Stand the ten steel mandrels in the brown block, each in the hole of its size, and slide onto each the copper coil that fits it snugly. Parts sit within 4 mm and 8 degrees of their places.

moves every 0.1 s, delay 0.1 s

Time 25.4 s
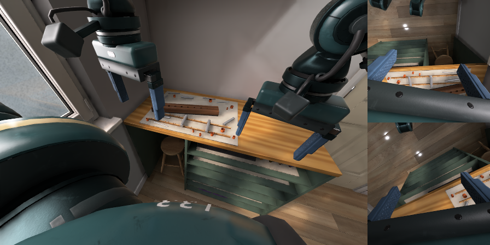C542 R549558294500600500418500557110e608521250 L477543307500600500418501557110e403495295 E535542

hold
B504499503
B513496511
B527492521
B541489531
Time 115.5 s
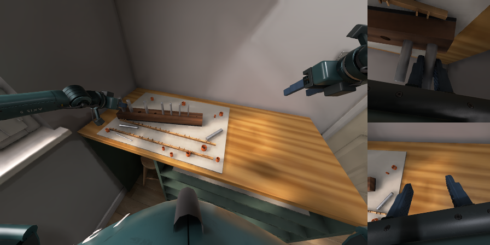C542 R592549338502577564600500497060e635531247 L428589379523564573405500531018e379532276 E501542

L500504500
L500504500
hold
hold
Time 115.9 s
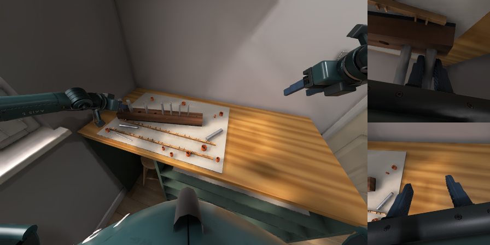C542 R592549338502577564600500497060e635531247 L428591379523564573405500531018e379533276 E501542

R500500500500500500465 L500502500500500500511
hold
hold
hold
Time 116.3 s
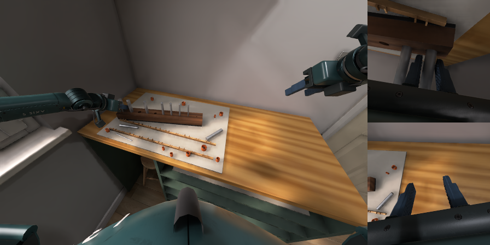C542 R592549338502577564600500497046e635531247 L428591379523564573405500531029e379533276 E501542

R500500500
hold
R498501500 L499499498
R488503501500497500500 L497493491499499499500
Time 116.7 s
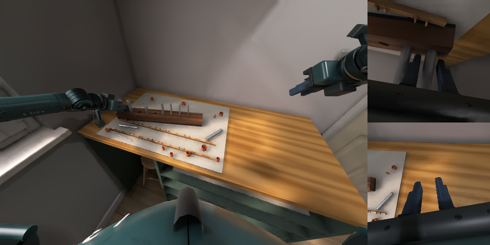C542 R592549338502577564600500497025e635531247 L428591379523564573405500531029e379533276 E501542

R475507503500493500500 L495485483498496496500
R458511505501488500500 L492475475496488488500
R445515505501484500500 L491470470493479479500
R437516506501482500500 L492470472490471471500
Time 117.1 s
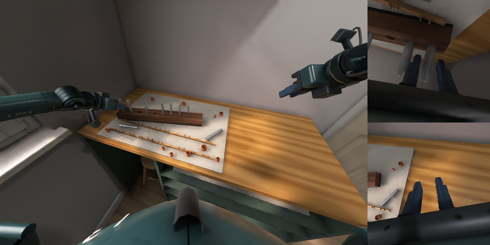C542 R580552340494576564600500509025e633529254 L425584371522565573403512519029e374533265 E501542

R433517506501481501500e486490534 L494473476488466467500
R432518506501480501500e483489536 L495477481488463465500
R432518505501480501500e478490539 L496478483489462464500
R431518506502480501500 L496480484489461464500
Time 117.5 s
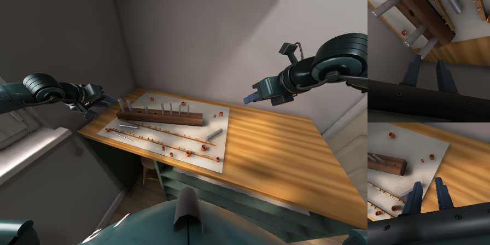C542 R555559342479576562594500533025e628526265 L423574362518567572416549475029e371534259 E501542

R432518506502481501500 L497480485490461464500
R433518506501481501500 L497480485491461465500
R433518505501480501500e464502540 L497480485491461465500
R432518505501480501500e461503538 L497480485492460465500
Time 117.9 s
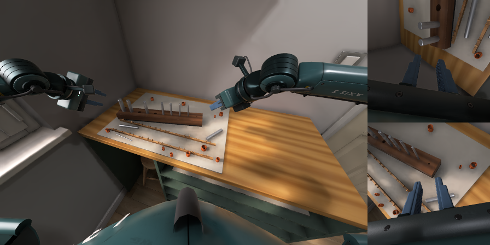C542 R527567344462574555582500558025e616526283 L421566355513570570476571434029e370534255 E501542

R432518505501480501500e457506536 L497481485492459465500
R433518506501481501500e455510533 L497482486493459466500
R432518506501481502500e453513530 L497481486493459466500
R432518505501480502500e450517527 L497482487494459466500
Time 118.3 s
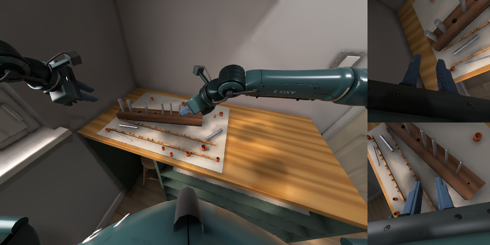C542 R495575346445573541560500580025e593529301 L420556348507573568557553437029e370533253 E501542

R433518505501480501500e447519523 L497485488495459467500
R435519506501482501500e446523518 L498489491496464472500
R437520506501483501500e442526514 L499491493497469476500
R444519505501485501500 L499494496498477483500
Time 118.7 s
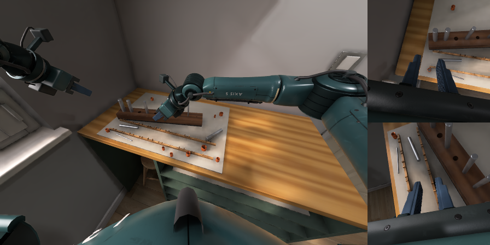C542 R467583348435572524536501593025e570538309 L419551344503576565596515478029e370532253 E501542

R454517505501488501500 L499496498499484488500
R467515505501493501500 L500498499499492494500
R480512504501496501500
R490506503
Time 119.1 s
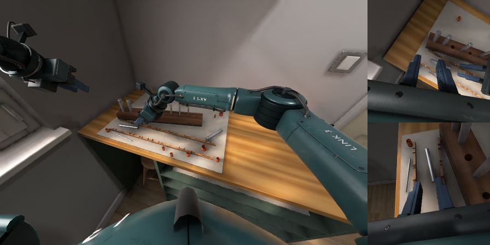C542 R450590349431571515521500598025e555546309 L419549343501577564600500498029e370531254 E501542

hold
hold
hold
hold
R494505503
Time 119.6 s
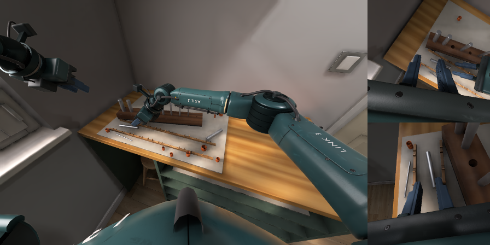C542 R448591350431571514520500598025e554547309 L418549343501577564600500497029e370531254 E501542

R487511505
R482515505500499500500
R482516506
R483516505
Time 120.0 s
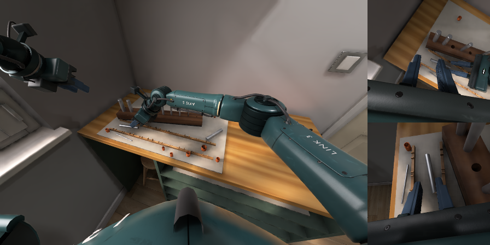C542 R443595352431571514519500598025e545551308 L418549343501577564600501497029e370531254 E501542

R485515504
R490512502
R495509501
hold
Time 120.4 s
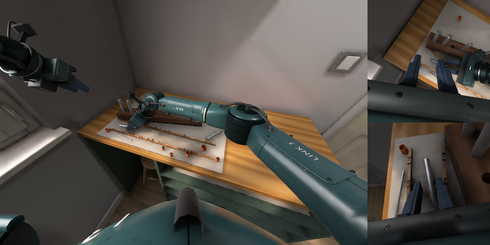C542 R438601353430571513519500598025e539554306 L419549343501577564600501497029e370531254 E501542

hold
hold
R500502500500500500475
hold
hold
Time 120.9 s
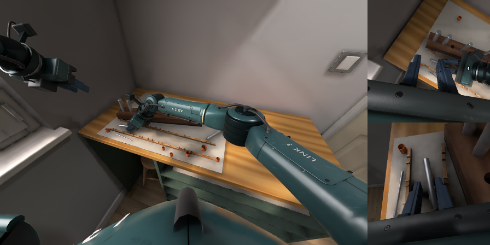C542 R437602353430570514519500598020e539555306 L418549343501577564600501497029e370531254 E501542

hold
hold
hold
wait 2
R501491502502499499500
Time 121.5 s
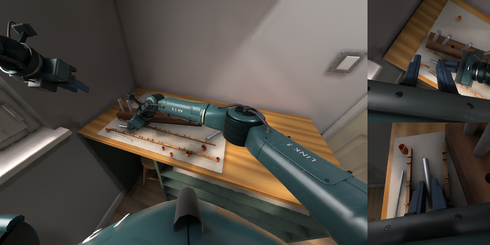C542 R437602353430570514519500598011e539555306 L418549343501577564600501497029e370531254 E501542

R503481503506497498500
R508473505517492495500 L500500500
R514472506529485491500
R519477508537480486500
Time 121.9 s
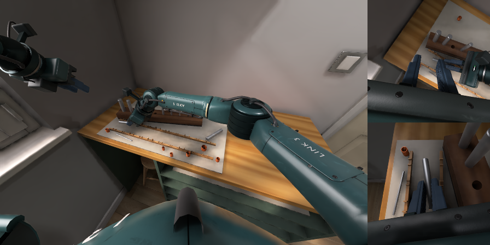C542 R440594355433571520511483598011e541550307 L418549343501577564600500497029e370531254 E501542

R521482509539478482500
R521486509539477478500
R522487509537477475500
R522488509534478472500e502464496
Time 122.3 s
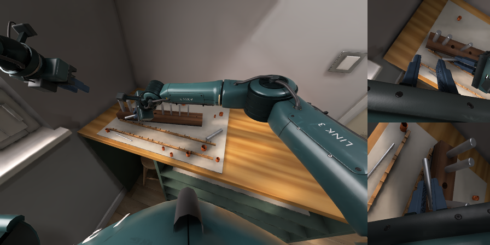C542 R449586359445571543465433566011e549534309 L418549343501577564600500497029e370531253 E501542

R522488509532478469500
R522488508530478466500
R523488508527478464500
R524488509523478462500
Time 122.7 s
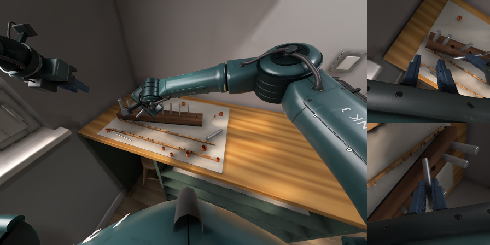C542 R457582362460571558425438524011e548523307 L418549343501577564600501497029e370531254 E501542

R522489509519479461500
R519492511515482464500
R514496512510486471500
R509500513506490480500
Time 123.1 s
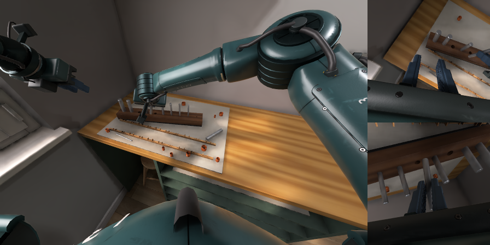C542 R466578366480571568402484488011e543514303 L418549343501577564600501497029e370531254 E501542

R504503513503494488500
R501504508501497494500e496508502
Re500506502
hold
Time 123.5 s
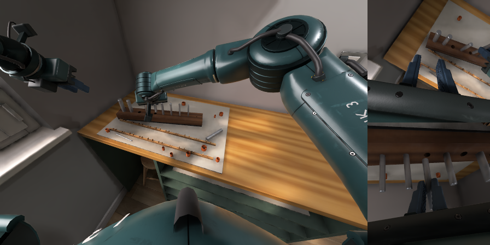C542 R467580370486571569402500479011e540515302 L418549343501577564600501497029e370531253 E501542

R500499500
R500500500
R498504501
R496507501
R496508501
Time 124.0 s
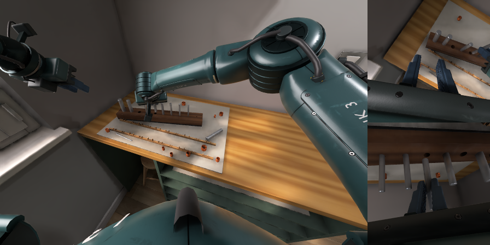C542 R467580370486571569402500479011e539517303 L418549343501577564600501497029e370531254 E501542

R498505502e500508503
R499504503e502510504
R500504504e502511504
R501505503501500500500
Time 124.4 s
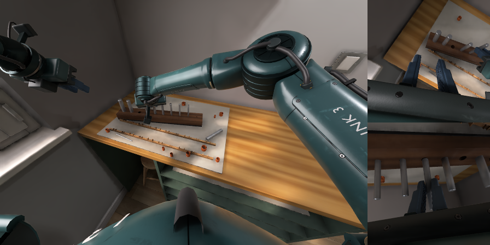C542 R466583371485571569402500479011e539520304 L418549343501577564600501497029e370531254 E501542

R501507502
hold
hold
hold
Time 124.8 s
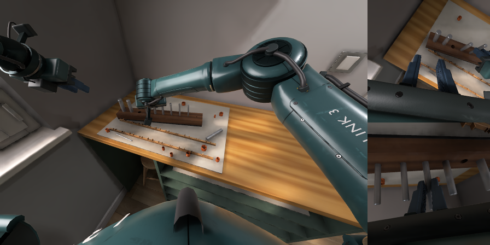C542 R466585371485571569402500479011e539521304 L418549343501577564600501497029e370531253 E501542

R500502501
R500506500
R500509500
R500508501
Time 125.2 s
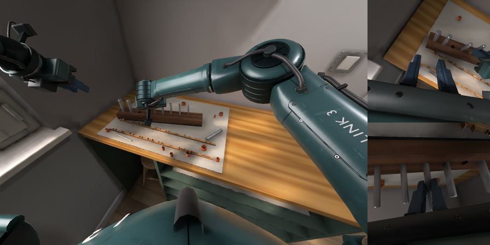C542 R466586371485571569402500479011e539522305 L418549343501577564600501497029e370531254 E501542

R500507501
R500505501
R500505501
R500504501
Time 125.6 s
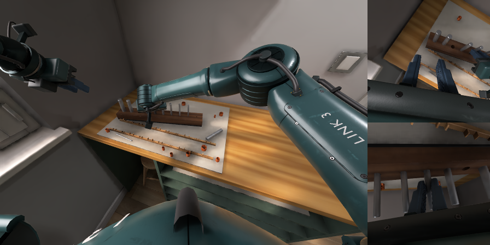C542 R466589371485571569402500479011e538524305 L418549343501577564600501497029e370531254 E501542

R500504501
hold
hold
R500504501499500500512
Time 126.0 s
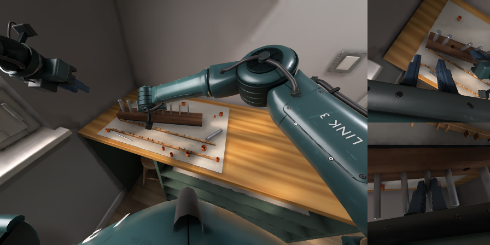C542 R466589371485570569402500479011e538524305 L418549343501577564600501497029e370531254 E501542

hold
R500503501500500500500
hold
R501496494500500501500
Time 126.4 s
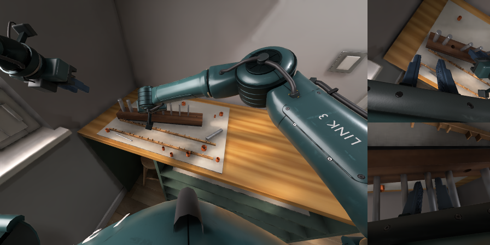C542 R466590371485571569402500479023e538524305 L418549343501577564600501497029e370531254 E501542

R502488487499501502500
R502481477498506509500
R500478467495512520500
R497483465491519530500
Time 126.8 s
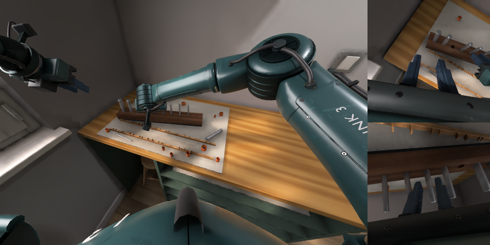C542 R466585364483571569402491485023e542520305 L418549343501577564600500497029e370531254 E501542

R494491468486524538500
R491500473482527541500
R490504477479528541500
R489506477476528540500
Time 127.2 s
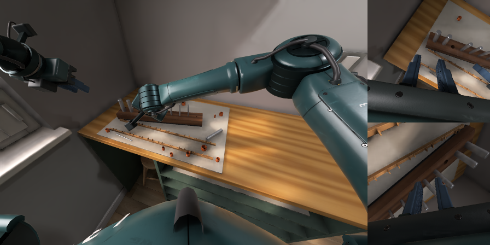C542 R463582350465571561428438531023e554523307 L418549343501577564600500497029e370531254 E501542

R490506477474528539500
R490505477471528536500
R490505478468528534500
R490505478466528532500e511533501
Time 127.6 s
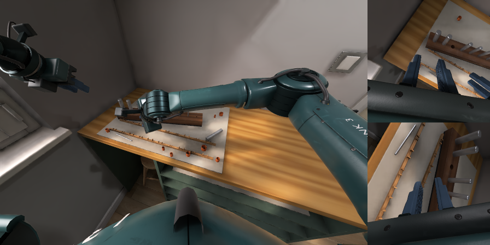C542 R459584341450571549485437576023e562538310 L418549343501577564600500497029e370531254 E501542

R490506478465527529500 Le500498499
R489507479466526525500
R488509483469523521500
R487512489476517514500
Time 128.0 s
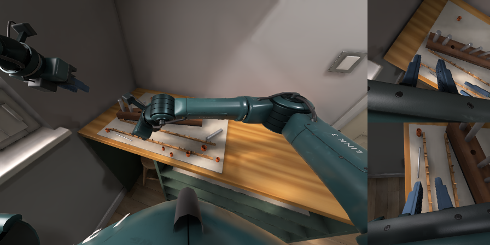C542 R455586333440571536529477593023e564548309 L418549343501577564600501497029e370531253 E501542

R487513496484510508500
R490510499492505504500
hold
R499501500
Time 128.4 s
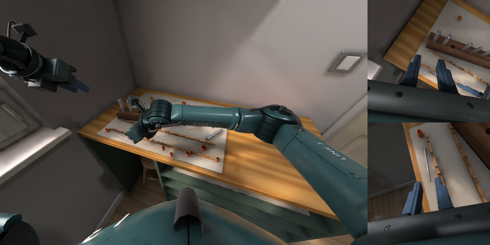C542 R451591331436571530543500590023e561556308 L418549343501577564600501497029e370531253 E501542

R500500500
hold
R497503501500500500490
R493508503500499500500
R488513505
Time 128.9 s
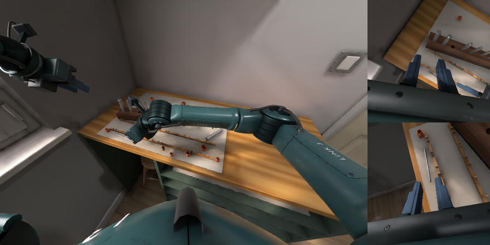C542 R450591332436571530543500590015e559557308 L418549343501577564600501497029e370531253 E501542

R485516507
R484516506
R486515506
R489513505
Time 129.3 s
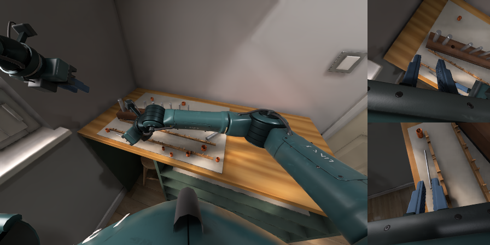C542 R445597334436571530542500591013e554560307 L418549343501577564600501497029e370531253 E501542

R494512503
R497509502
hold
hold
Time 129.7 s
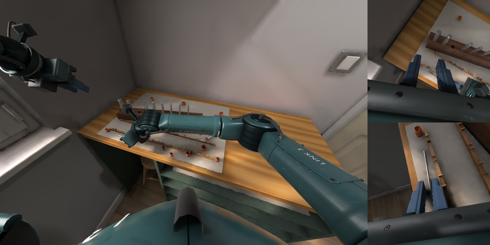C542 R442602336436571530542500591013e551562306 L418549343501577564600501497029e370531253 E501542

hold
R500503500500500500487
hold
hold
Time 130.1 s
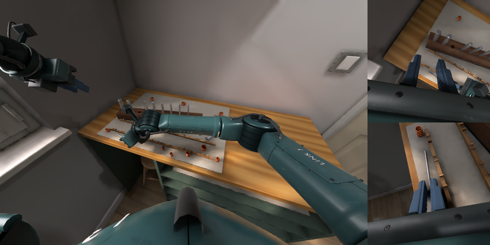C542 R441602335435570530542500591005e551562306 L418549343501577564600501497029e370531253 E501542

hold
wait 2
R504491503502499498500
R509480505506497496500
R521471508516492491500
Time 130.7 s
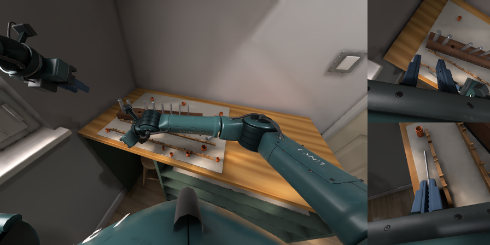C542 R442599336436571531541498591003e552559307 L418549343501577564600501497029e370531253 E501542

R535471512526487484500
R546475516532483477500
R551479517533481472500
R553483517532480468500e528451499
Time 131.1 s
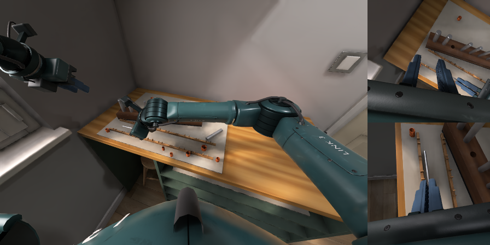C542 R457588341447571546517456588003e563544310 L418549343501577564600501497029e370531253 E501542

R554484517529480465500e523451496
R553484516525480463500
R553483516521480461500
R554485516517481459500
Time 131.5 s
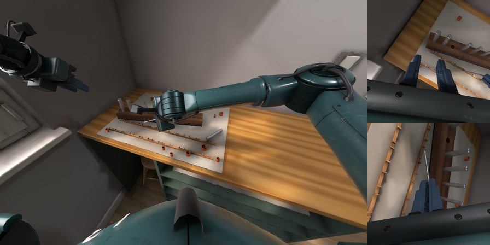C542 R480582348467571562464429561003e572525307 L418549343501577564600501497029e370531253 E501542

R554484516514481457500
R554484515510480456500
R551485515506481457500
R547489517502483461500
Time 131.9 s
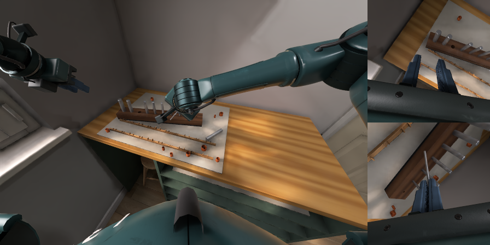C542 R499576353489571569419453535003e575513303 L418549343501577564600501497029e370531253 E501542

R539493517500486467500
R527499517499491478500e498490495
R516502515499495487500
R506503509
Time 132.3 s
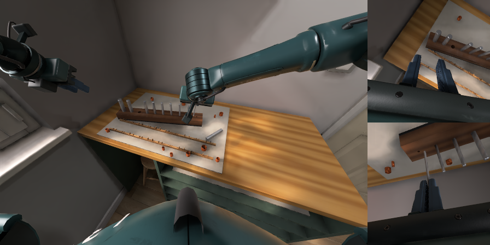C542 R515573360508571570401495516003e577505299 L418549343501577564600501497029e370531253 E501542

R502501503500499498500
hold
hold
R500505499
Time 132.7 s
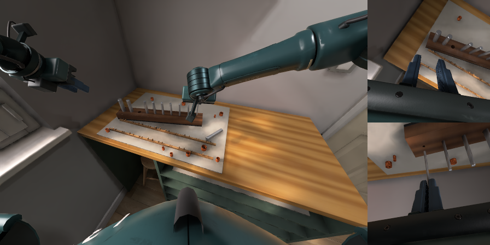C542 R517573363510571570401500514003e576505299 L418549343501577564600501497029e370531253 E501542

R500509499
R501509500
R501506502
R501504503
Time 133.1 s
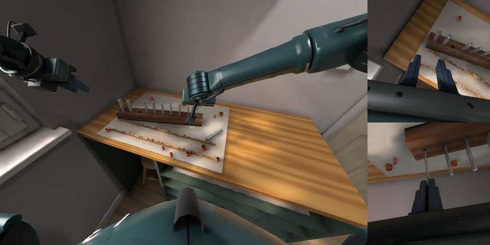C542 R517576362510571570401500514003e576506299 L418549343501577564600501497029e370531253 E501542

R500504504
R500505502
R500506500
hold
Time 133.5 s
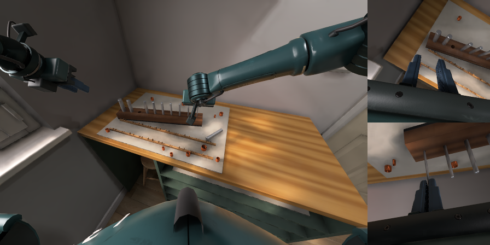C542 R517577363510571570401500514003e576507300 L418549343501577564600501497029e370531253 E501542

hold
R501500500
hold
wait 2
R500504500
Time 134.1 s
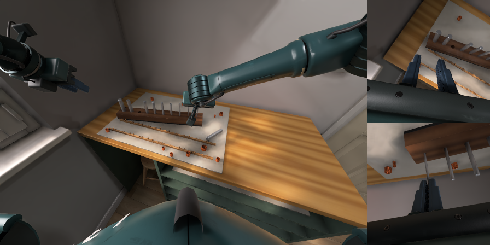C542 R517578363509571570401500514003e576508300 L418549343501577564600501497029e370531253 E501542

R500508500
R500510500
R500509499
R500507499
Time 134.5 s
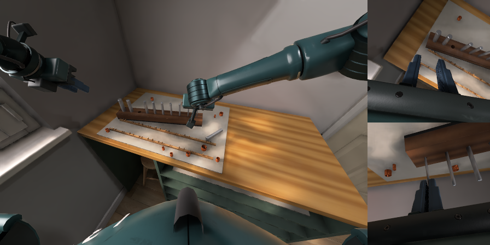C542 R517582363510571570401500514003e575509301 L418549343501577564600501497029e370531253 E501542

R500505500
R500505500
R500505500
hold
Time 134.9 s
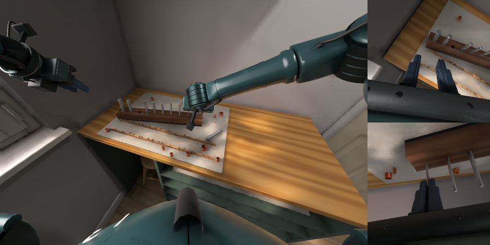C542 R517583363510570570401500514003e575510302 L418549343501577564600501497029e370531253 E501542

hold
hold
R501504500499500500512
hold
hold
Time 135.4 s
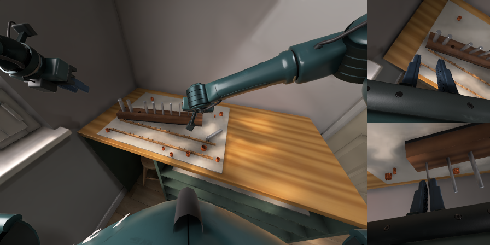C542 R517584363510571570401500514011e575510302 L418549343501577564600501497029e370531253 E501542

hold
R500495496500500501500 L506502499500501500500
R500488489500502502500 L517506499501504500500
R506478480501507507500 L532511498501508500500
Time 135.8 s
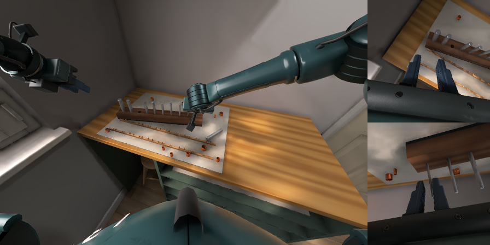C542 R518582361510571570401499515015e576509301 L421550342503576564600501495029e370530254 E501542

R515472474502515515500 L546515496501512500500
R526471475502523524500 L557519495501514500500e508489520
R534475480502529530500 L563521495502515499500
R539480486503533534500 L565522495502516499500
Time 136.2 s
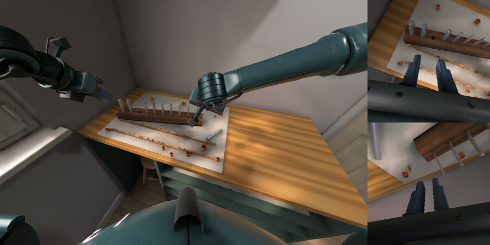C542 R527571352509572569415469542015e590506294 L443558341515575564597501476029e374527262 E501542

R541484489503534534500e547508475 L565523494501516499500
R542486491502534534500e544511473 L565522494501516499500
R542486492502535535500e543515471 L566523493502517499500
R542487493502535534500e541517469 L565522493502517499500
